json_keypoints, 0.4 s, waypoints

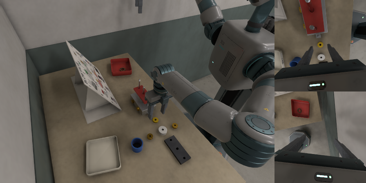R 522 -501 346, 0 0 -100, 0 -100 0, 128. L 526 185 60, 0 0 -100, -94 -34 0, 65. Base. Camera 705 638 694, -12 -70 -71, -99 15 2
{"right": {"points": [521.7, -500.7, 466.5, 521.5, -426.6, 346.6, 521.5, -574.6, 346.3]}, "left": {"points": [525.9, 184.4, 179.8, 486.1, 170.3, 59.7, 565.8, 199.1, 59.8]}, "base": [0.0, 0.0, 0.000]}

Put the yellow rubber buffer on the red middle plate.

{"left": {"points": [525.7, 184.5, 150.6, 492.8, 173.0, 30.6, 558.4, 196.7, 30.6]}, "base": [0.0, -0.1, 0.000]}
